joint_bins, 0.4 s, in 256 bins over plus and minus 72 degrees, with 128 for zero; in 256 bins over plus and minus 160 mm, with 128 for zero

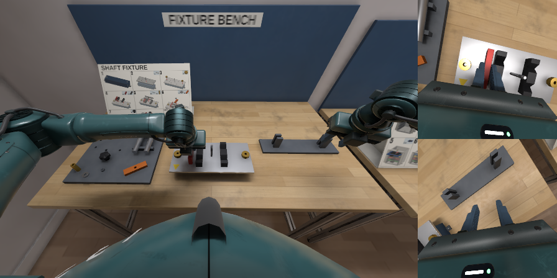R joints 70 83 -68 122 -112 83 63, 431 -398 152, 37 -17 -91, -40 -92 1, 38. L joints 79 29 -89 117 -128 88 87, 454 65 94, 45 0 -89, -1 -100 0, 13. Torso joints 426. Base. Head 0 46. Camera 110 0 491, 70 0 -72, 0 -100 0

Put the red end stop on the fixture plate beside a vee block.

128 128 128 128 128 128 128 89 126 128 127 127 126 127 128 1 128 128 128 128 128 128
